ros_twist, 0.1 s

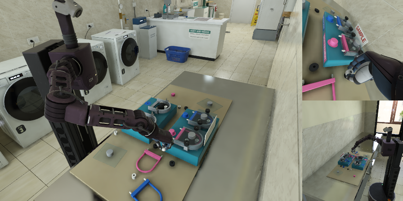R 552 -324 103, 0 -1 -100, 94 34 0, 10, tips 13 28 104, 21 50 105, 5 50 105, -8 33 49, -18 34 44. Base. Camera 605 -854 691, -15 82 -55, 99 15 -5

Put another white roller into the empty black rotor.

twist: {linear: {x: -0.124, y: 0.248, z: 0.061}, angular: {x: 0.02, y: -0.02, z: 1.35}}
gripper: {position: 0.000}
thumb: {thumb_x: 0.000, thumb_y: 0.000, thumb_z: 0.000}
index: {index_x: 0.000, index_y: 0.000, index_z: 0.000}
middle: {middle_x: 0.000, middle_y: 0.000, middle_z: 0.000}
ring: {ring_x: 0.000, ring_y: 0.000, ring_z: 0.000}
little: {little_x: 0.000, little_y: 0.000, little_z: 0.000}
cmd_vel: {linear: {x: 0.000, y: 0.000}, angular: {z: 0.00}}
